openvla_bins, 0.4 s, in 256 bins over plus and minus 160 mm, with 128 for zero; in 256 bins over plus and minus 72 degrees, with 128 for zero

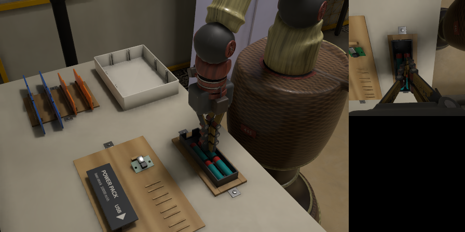R 83 67 873, 1 77 64, 88 -31 36, 0. Camera 650, -1 -77 -64

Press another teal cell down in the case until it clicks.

126 119 118 128 128 128 0
